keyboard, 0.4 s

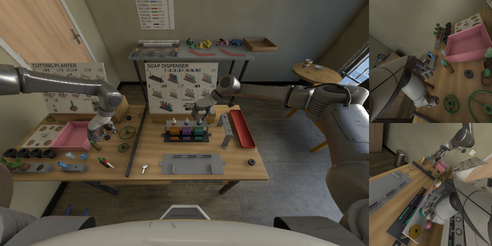R 89 523 464, -5 100 -3, -99 -5 -10, 12, tips 16 34 134, 26 61 136, 7 64 135, -11 47 60. L -405 530 360, 1 100 -1, 81 0 58, 59, tips 12 -13 134, 25 -88 136, 7 -89 135, -11 -44 71. Base. Head 0 50. Camera 687, 0 77 64, 100 0 0

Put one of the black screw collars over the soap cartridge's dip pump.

R> d38 r45 s17 z17 thumb 0 -2 0 index -1 6 0 middle 0 4 0 ring 0 -2 7 L> a4 f40 w2 e4
